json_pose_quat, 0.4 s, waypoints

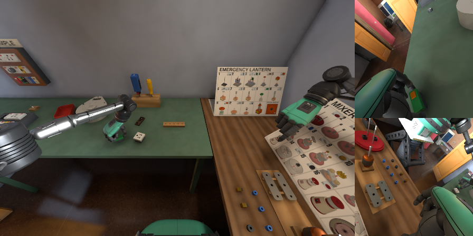R 416 -420 174, -2 -2 -100, -51 86 -1, 43, tips 15 7 125, 15 87 125, 7 44 74, -10 40 66, -22 39 59. L 507 312 32, 1 -1 -100, 48 -88 1, 31, tips 15 -14 125, 15 -75 125, 7 -44 74, -10 -40 66, -22 -39 59. Base. Head 0 38. Camera 133 0 537, 72 0 -70, 0 -100 0
{"right": {"position": [0.416, -0.420, 0.174], "rotation": [0.012, 0.262, -0.965, 0.007], "gripper": 0.043, "thumb": [0.015, 0.007, 0.125], "index": [0.015, 0.087, 0.125], "middle": [0.007, 0.044, 0.074], "ring": [-0.010, 0.040, 0.066], "little": [-0.022, 0.039, 0.059]}, "left": {"position": [0.507, 0.312, 0.032], "rotation": [0.006, 0.968, 0.249, 0.003], "gripper": 0.031, "thumb": [0.015, -0.014, 0.125], "index": [0.015, -0.075, 0.125], "middle": [0.007, -0.044, 0.074], "ring": [-0.010, -0.040, 0.066], "little": [-0.022, -0.039, 0.059]}, "base": [0.000, 0.000, 0.000], "head": [0.001, 0.662]}

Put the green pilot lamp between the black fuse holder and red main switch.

{"right": {"position": [0.415, -0.420, 0.174], "middle": [0.007, 0.044, 0.073], "ring": [-0.010, 0.041, 0.065], "little": [-0.021, 0.039, 0.059]}, "left": {"position": [0.507, 0.312, 0.034], "gripper": 0.012, "thumb": [0.016, -0.030, 0.122], "index": [0.017, -0.058, 0.122], "middle": [0.007, -0.044, 0.071], "ring": [-0.010, -0.040, 0.063], "little": [-0.021, -0.040, 0.057]}}
